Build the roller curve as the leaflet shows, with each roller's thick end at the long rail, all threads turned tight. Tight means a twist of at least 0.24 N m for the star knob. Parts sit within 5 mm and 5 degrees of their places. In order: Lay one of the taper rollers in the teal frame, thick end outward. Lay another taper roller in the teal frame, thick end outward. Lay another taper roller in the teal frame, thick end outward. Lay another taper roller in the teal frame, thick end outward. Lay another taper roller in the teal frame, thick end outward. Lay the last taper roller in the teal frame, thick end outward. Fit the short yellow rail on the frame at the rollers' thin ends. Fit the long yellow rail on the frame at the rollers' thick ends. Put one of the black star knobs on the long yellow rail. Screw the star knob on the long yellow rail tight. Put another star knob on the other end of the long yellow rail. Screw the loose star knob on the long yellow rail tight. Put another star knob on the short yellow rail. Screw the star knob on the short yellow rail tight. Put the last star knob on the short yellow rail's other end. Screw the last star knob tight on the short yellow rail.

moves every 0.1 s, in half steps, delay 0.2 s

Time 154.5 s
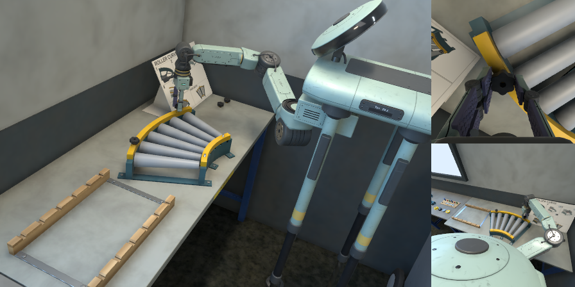C532 R489694629500600500495500400033e579640641

R504500501500630500500
R504500501498628499500e499504502
R504500501498628499500e499506502
R504500501498628499500
R504500501498628499500e501506502
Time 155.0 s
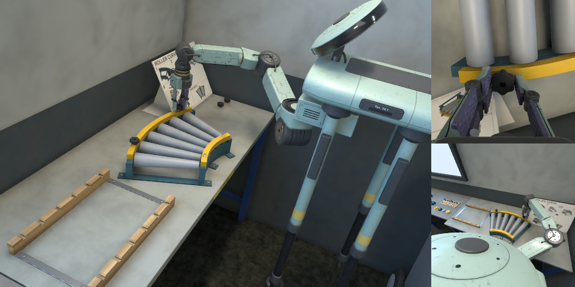C532 R489694629500600501413500450033e579639641

R504500499500628500500
R504500499500626500500e503490497
R502500499500628500500
R502500499500620500500
R502500499500576500500
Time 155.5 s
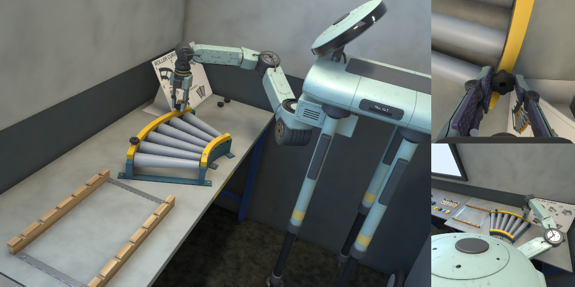C532 R489694629500600500418500557033e579637640

R502500501500532500500
hold
hold
R502500499500498500510
hold
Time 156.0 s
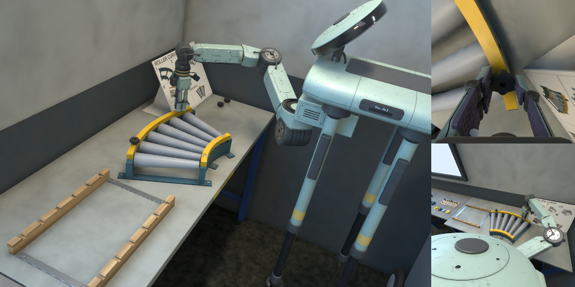C532 R489694629500600500451500587033e579634639

hold
hold
R498498501500492500500
R500498500500452500500
R500500500500408500500
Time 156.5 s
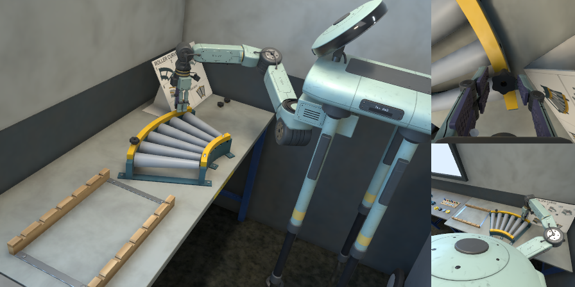C532 R490694629500600500450500587044e579634639

R500502500500384500500
R500500500500378500500
R500500500500376500500
R500500500500376500500
R500500500500378500500
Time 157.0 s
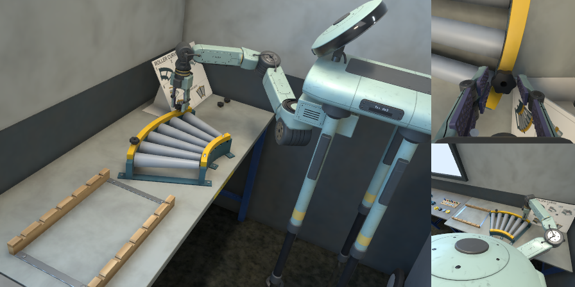C532 R490694629500600500402500520044e579641641

R500500500500378500500
R501500498500378500500e493532509
R498502499500376500500
R498502499500376500500
R500500500500376500500
